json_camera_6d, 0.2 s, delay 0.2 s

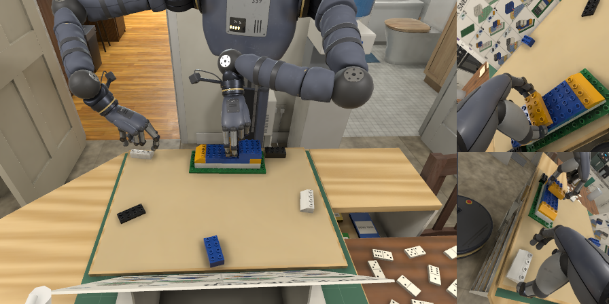R -264 -24 884, -2 76 65, 99 9 -7, 71, tips 15 4 124, 24 90 125, 6 90 125, -10 40 66, -21 39 60. L 9 -23 848, 8 74 67, -1 -67 74, 57, tips 15 -12 125, 24 -84 125, 7 -84 125, -10 -43 56, -22 -42 50. Base. Camera 618, 2 -76 -65
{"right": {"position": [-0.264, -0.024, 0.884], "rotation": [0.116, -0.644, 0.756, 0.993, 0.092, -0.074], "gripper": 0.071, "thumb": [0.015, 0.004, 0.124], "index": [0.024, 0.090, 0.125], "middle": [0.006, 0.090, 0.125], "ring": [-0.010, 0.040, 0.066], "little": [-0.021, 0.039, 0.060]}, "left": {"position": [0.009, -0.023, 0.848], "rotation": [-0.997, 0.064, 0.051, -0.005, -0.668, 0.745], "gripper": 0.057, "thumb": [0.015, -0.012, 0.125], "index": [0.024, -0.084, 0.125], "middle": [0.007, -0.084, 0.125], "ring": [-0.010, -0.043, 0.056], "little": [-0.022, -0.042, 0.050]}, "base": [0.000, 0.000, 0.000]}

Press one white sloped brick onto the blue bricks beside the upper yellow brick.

{"right": {"position": [-0.264, -0.012, 0.896], "rotation": [0.115, -0.638, 0.761, 0.993, 0.082, -0.082], "gripper": 0.071, "thumb": [0.015, 0.004, 0.124], "index": [0.024, 0.090, 0.125], "middle": [0.006, 0.090, 0.125], "ring": [-0.010, 0.041, 0.066], "little": [-0.021, 0.039, 0.060]}, "left": {"position": [0.015, -0.019, 0.856], "rotation": [-0.996, 0.064, 0.054, -0.005, -0.682, 0.731], "gripper": 0.042, "thumb": [0.018, -0.052, 0.113], "index": [0.022, -0.063, 0.123], "middle": [0.005, -0.063, 0.119], "ring": [-0.010, -0.043, 0.056], "little": [-0.021, -0.041, 0.051]}, "base": [0.000, 0.000, 0.000]}
